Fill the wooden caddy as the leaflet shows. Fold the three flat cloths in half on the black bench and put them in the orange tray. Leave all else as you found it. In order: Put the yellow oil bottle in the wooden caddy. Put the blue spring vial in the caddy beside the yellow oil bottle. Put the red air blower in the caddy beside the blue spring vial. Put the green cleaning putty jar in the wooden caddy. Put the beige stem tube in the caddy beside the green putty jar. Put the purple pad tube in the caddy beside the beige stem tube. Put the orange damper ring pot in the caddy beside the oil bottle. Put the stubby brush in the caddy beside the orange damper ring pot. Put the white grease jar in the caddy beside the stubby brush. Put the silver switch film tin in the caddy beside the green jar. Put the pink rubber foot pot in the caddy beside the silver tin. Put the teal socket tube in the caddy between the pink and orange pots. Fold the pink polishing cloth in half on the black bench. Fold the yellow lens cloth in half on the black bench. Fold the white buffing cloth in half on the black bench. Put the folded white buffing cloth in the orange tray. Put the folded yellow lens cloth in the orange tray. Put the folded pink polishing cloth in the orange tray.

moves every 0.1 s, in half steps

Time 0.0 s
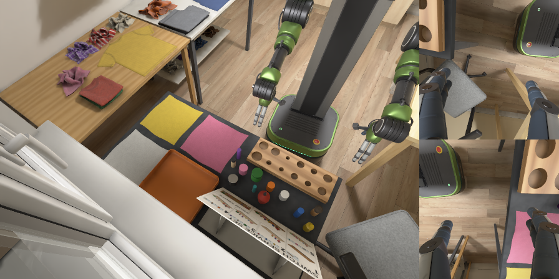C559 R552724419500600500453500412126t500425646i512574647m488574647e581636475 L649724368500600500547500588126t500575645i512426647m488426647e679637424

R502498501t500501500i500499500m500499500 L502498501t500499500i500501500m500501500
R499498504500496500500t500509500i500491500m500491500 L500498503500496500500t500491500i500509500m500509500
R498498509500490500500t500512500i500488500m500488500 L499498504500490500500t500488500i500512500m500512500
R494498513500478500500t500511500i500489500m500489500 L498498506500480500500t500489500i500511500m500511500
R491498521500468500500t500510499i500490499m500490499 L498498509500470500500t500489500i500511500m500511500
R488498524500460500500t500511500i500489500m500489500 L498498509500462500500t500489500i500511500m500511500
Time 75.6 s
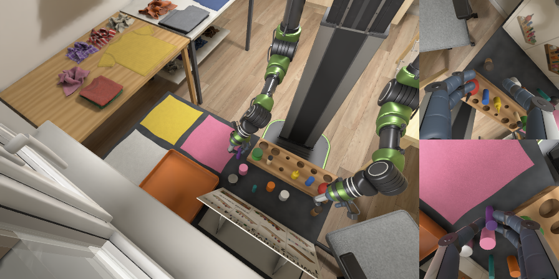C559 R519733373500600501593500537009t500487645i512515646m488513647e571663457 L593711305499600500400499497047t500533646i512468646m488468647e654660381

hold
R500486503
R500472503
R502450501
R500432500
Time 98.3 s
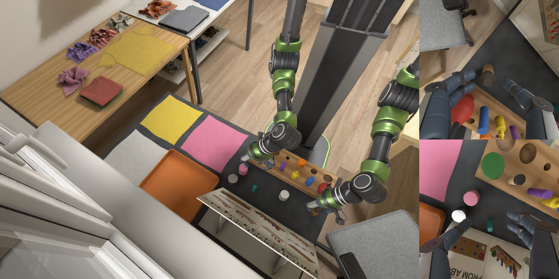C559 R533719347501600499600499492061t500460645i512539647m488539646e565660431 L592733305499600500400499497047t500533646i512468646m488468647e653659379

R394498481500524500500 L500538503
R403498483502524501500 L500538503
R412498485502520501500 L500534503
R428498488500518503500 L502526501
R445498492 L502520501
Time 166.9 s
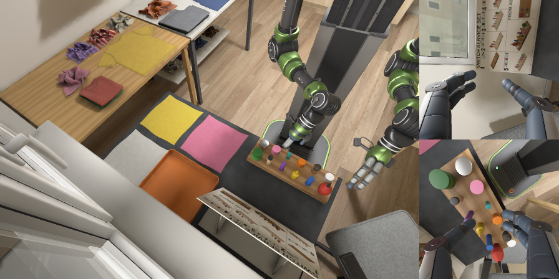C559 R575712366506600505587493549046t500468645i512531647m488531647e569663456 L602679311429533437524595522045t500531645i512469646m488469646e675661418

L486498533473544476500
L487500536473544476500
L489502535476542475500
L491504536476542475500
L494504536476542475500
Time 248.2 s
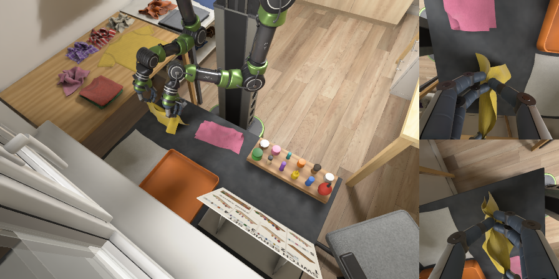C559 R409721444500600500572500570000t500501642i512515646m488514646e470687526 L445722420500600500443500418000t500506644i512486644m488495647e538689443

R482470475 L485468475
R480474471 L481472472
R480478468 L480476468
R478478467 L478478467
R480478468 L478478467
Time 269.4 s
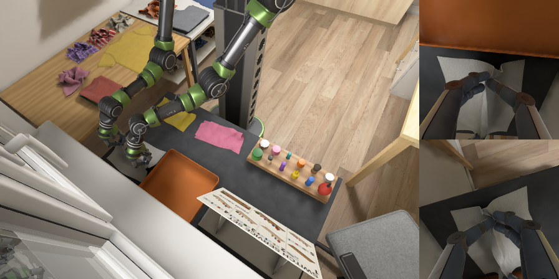C559 R372739392501600500571500570000t500502642i512515646m488515645e434682475 L408739365500600500443500418000t500504643i512493647m488486644e495669418

R500476497 L502476501
R500476497 L502476501t500495498
R500476497 L500476500
R500474497t500504498i500493498 L500474500t500495498
R500472497 L501472498
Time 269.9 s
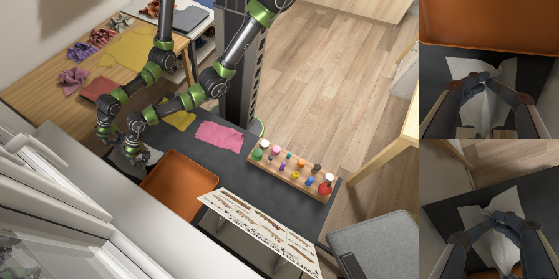C559 R371735392501600500571500570000t500502642i512515646m488515645e434681475 L408735365500600500443500418000t500503643i512493647m488486644e495670418

R500466497m500495499 L500466497
R498458496t500505498 L500458497t500495498i500510496
R497452495 L498452496
R497450495i500492497 L498448496m500501500
R497448495m500494498 L499448494
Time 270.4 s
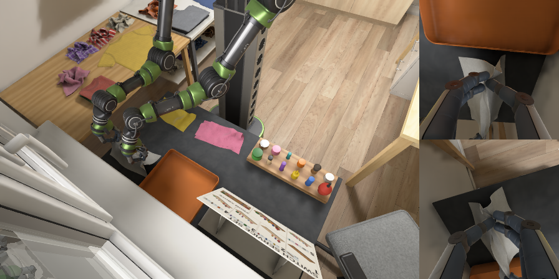C559 R370728390501600500571500570000t500502643i512515646m488515646e433681473 L407728364500600500443500418000t500503643i512493647m488486644e495669418

R499448494 L499448494
R498448493 L499448494t500495498
R498448493 L498448496
R497452495 L498452496
R498456496 L498456496
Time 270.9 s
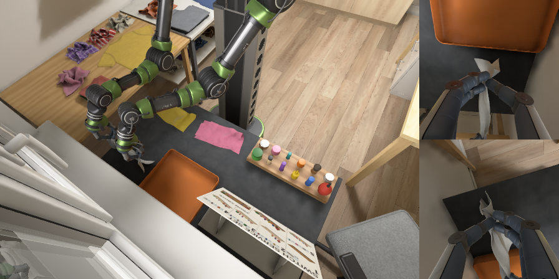C559 R370718389501600500571500570000t500502643i512515646m488515646e431679471 L407718363500600500443500418000t500502643i512492647m488487644e494668417

R500464497 L500464497t500495498
R500472497 L501472498
R501480498 Li500511496
hold
Lm500501500
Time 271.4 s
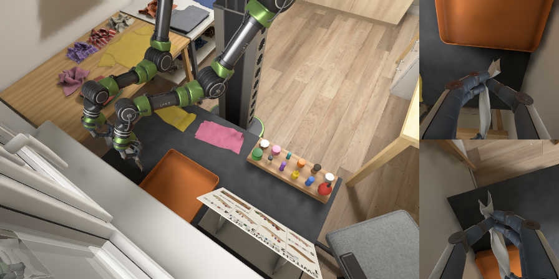C559 R369714389501600500571500570000t500502643i512515646m488515646e430678470 L406714363500600500443500418000t500502643i512492647m488487644e493668416

L502496501i500511495
Lt500494497
hold
hold
hold
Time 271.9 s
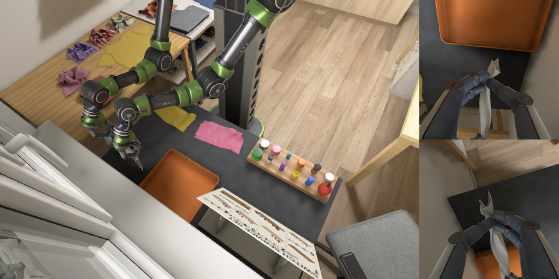C559 R369713389501600500571500570000t500502643i512515646m488515646e430678470 L406713363500600500443500418000t500502643i512493648m488487644e493668416

hold
hold
hold
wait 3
R503506503 L505506504
R506514505 L506514505
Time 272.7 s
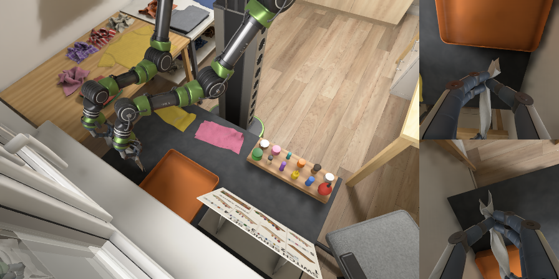C559 R369714389501600500571500570000t500502643i512515646m488515646e430678470 L406714363500600500443500418000t500502643i512493648m488487644e493668416

R510526510500502503500 L510526510500500503500
R511534514 L511534514
R515538517 L513540519
R518540519 L514542521
R518540522 L517542524
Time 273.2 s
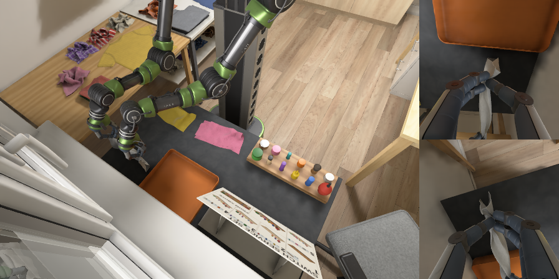C559 R371721391500600500572500569000t500502643i512515646m488515646e433680473 L408721366499600500443500418000t500502643i512492648m488487644e496670418

R520540524 L518540525
R520540526 L520538526
R521538528 L521538528
R522536530 L521536528
R522534530 L523536529
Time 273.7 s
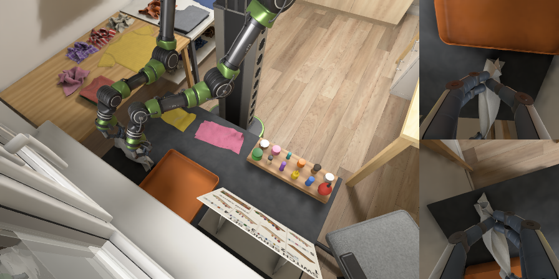C559 R375728396500600500572500569000t500502643i512515646m488515646e437683478 L412728371499600500443500418000t500502643i512492648m488487644e500674422

R523534532 L522536530
R523534532 L523536532
R523534532 L523534532
R523532532 L525532533
R525532533 L525532533
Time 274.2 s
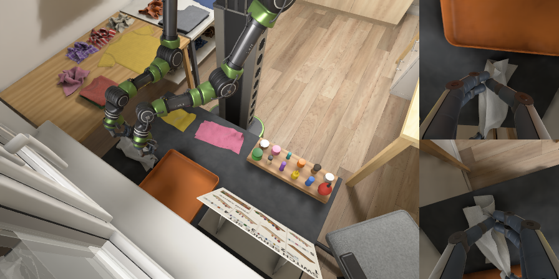C559 R379735402500600500572500569000t500502643i512515646m488515646e441686484 L415735376499600500443500418000t500502643i512492648m488487644e505678425

R526530534 L525530533
R526530534 L526530534
R526528534 L525528536
R525526536 L527528537
R527524537 L527524537
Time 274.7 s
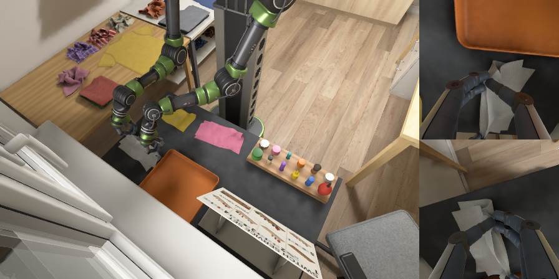C559 R383741408500600500572500569000t500502643i512515646m488515646e446688491 L420741383499600500443500418000t500502643i512492648m488487644e510681429

R528522538 L528522538
R530520540 L528518538
R530514540 L530516540
R531512541 L530512540
R528508538 L530510540
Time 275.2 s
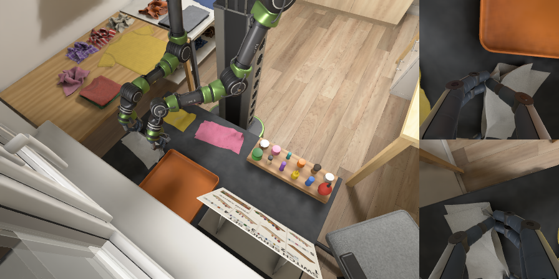C559 R388744416500600500572500569000t500502643i512515646m488515646e451689498 L425744390499600500443499418000t500502643i512493648m488487644e517684433

R525506536 L525506536
R522504530 L523504529
R518502522 L516504521
R511502514 L511502514
hold
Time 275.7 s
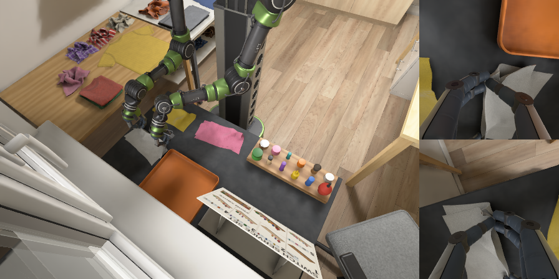C559 R392745420499600500572500569000t500502643i512515646m488515646e454690503 L428745394499600500443499418000t500502643i512493648m488487644e521686436

hold
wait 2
L502500501
L502504501
L502508501498500499500
L502510501500500497500
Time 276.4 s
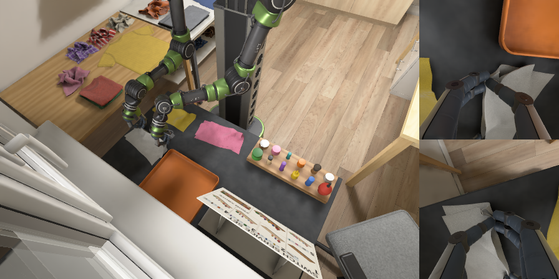C559 R392745421500600500572500569000t500502643i512515646m488515646e455690504 L428746395499600500443500418000t500502643i512493648m488487644e521686436

L503508500
L503506500
hold
hold
L502500501
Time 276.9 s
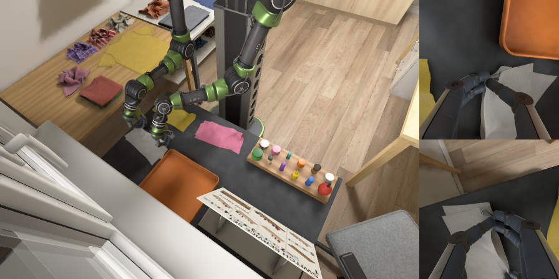C559 R392745421500600500572500569000t500502643i512515646m488515646e455690504 L429747395500600500443500418000t500502643i512492648m488487644e521686436

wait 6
L502500501
hold
hold
hold
Lt500497498i500508496m500499500
Lt500510502i500496499m500492502
Lt500519502i500482499m500485502
Lt500524503m500483502
Lt500523501i500480500m500488501
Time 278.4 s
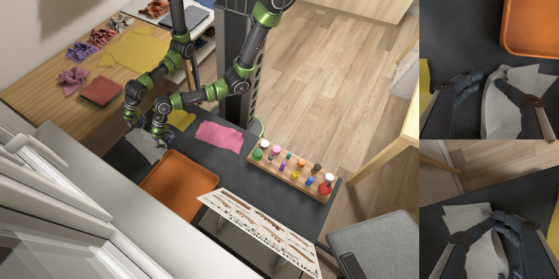C559 R392745421500600500572500569000t500502643i512515646m488515646e455690504 L429747395500600500443500418029t500521645i512478647m488473646e521686436

Lt500514501i500488500
Lt500509500
Lt500503500
hold
hold
L501500498
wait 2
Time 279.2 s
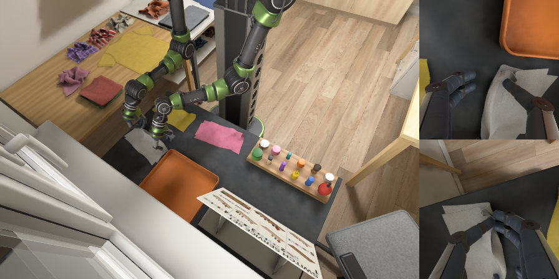C559 R392745421500600500572500569000t500502643i512515646m488515646e455690504 L428747395500600500443500418046t500532645i512469647m488469646e521686436

L502500501
hold
hold
L502500501
hold
hold
L502500501
Lt500499500
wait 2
Rt500502498i500494498m500496498 Lt500498500i500501500m500501500
Rt500489502i500502500m500503500 Lt500495499i500504499m500504499
Rt500477502i500510500m500511500 Lt500498500i500501500m500501500
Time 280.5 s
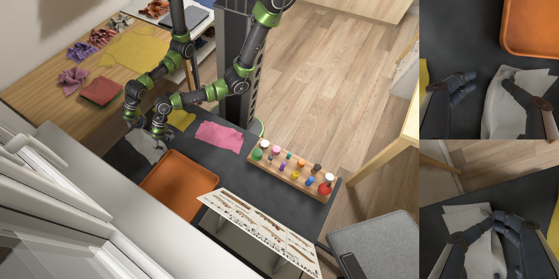C559 R392745421500600500572500569001t500497643i512515646m488515645e455690504 L428748395500600500443500418041t500529645i512471646m488471646e521686436

Rt500473502i500514500m500514501 Lt500495499i500505499m500504499
Rt500478501 Lt500499500i500501500m500500501
Lt500495499i500504500m500503500
Lt500502501i500499501m500500501
hold
Lt500504501m500499500
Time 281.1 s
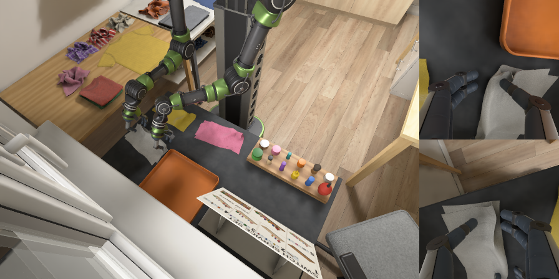C559 R392745421500600500572500569040t500471645i512528646m488528646e455690504 L428748395500600500443500418039t500528645i512472647m488472647e521686436

hold
R503494503 L503496500
R505488504 L503488500t500502501
R505478507 L503476503
R507468508 L503464503
R505460507 L503456503t500499499
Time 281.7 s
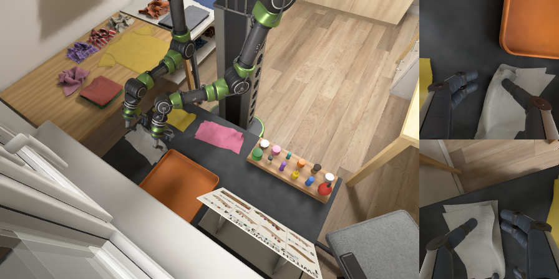C559 R392743421500600500572500569040t500471645i512528646m488528646e455690504 L429745395500600500443500418042t500531646i512472647m488472646e521686436

R502456501 L500452500t500498499
R496456492 L495450496
R491456485 L492450491
R486462479 L487454487
R485468475 L484460482
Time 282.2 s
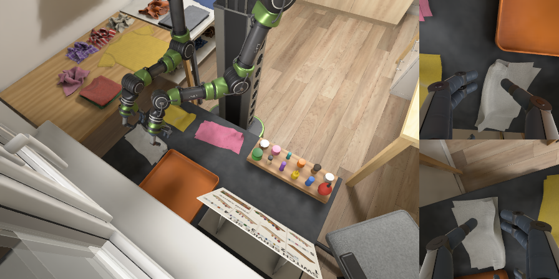C559 R391735420500600500572500569040t500471645i512528646m488528646e454690503 L428736394500600500443500418040t500529645i512472647m488472646e520685435

R481472469 L480466476
R479478465 L476474470
R478484464 L474480469
R478488467 L474484469
R480490471 L479488472
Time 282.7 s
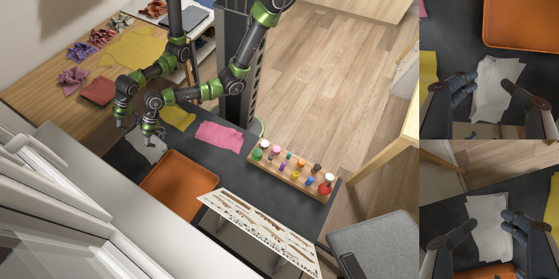C559 R387731414500600500572500569040t500471645i512528646m488528646e449689496 L423732389501600500443500418040t500529645i512472647m488472646e514683432

R485492477 L482490478499502502500
R490492484 L489492486
hold
R501496496500500500500
L500498500
